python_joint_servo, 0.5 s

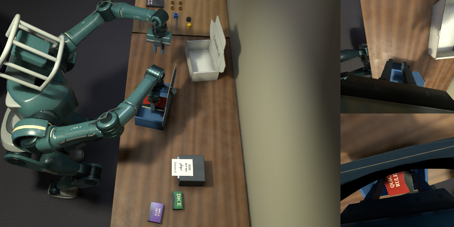R joints 109 0 -102 62 -68 89 -108, 511 42 105, 0 0 -100, -21 -98 0, 73. L joints 112 42 -92 74 -77 107 -68, 525 278 191, 1 0 -100, 98 -21 1, 25. Torso joints 189. Base. Camera 499 -802 1374, 6 52 -85, 100 -1 6
right.servo_j([1.900, -0.005, -1.774, 1.078, -1.187, 1.555, -1.881])
right.gripper.move(0.073)
left.servo_j([1.959, 0.733, -1.599, 1.295, -1.352, 1.863, -1.191])
left.gripper.move(0.025)
torso.move(0.189)
base.move(0.000, 0.000, 0.000)

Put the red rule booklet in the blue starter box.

right.servo_j([1.823, -0.006, -1.846, 1.135, -1.225, 1.437, -1.846])
right.gripper.move(0.069)
left.servo_j([1.958, 0.734, -1.599, 1.296, -1.352, 1.862, -1.191])
